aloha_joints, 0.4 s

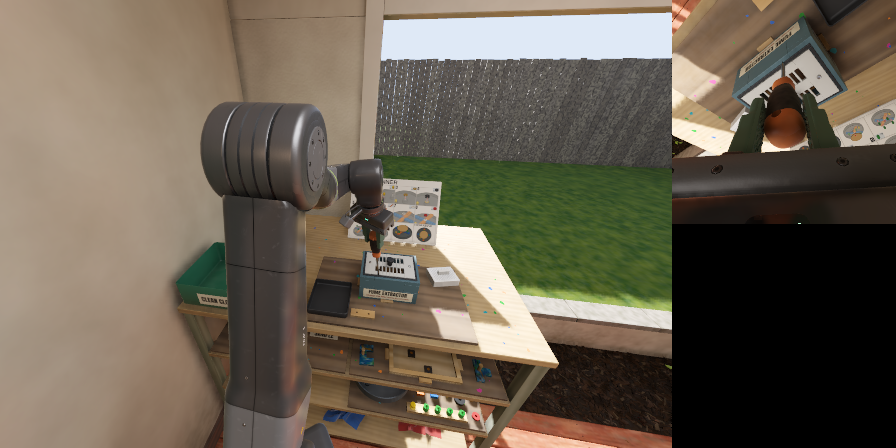R joints 38 27 79 -8 60 -147, 426 -405 1145, 12 -24 -96, 93 37 3, 33. Torso joints 512. Camera -88 -40 1577, 77 -37 -52, -43 -90 0
[0.669, 0.463, 1.387, -0.132, 1.043, -2.561, 0.30, 0.512]

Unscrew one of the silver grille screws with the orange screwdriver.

[0.673, 0.496, 1.279, -0.110, 1.153, -1.776, 0.25, 0.512]
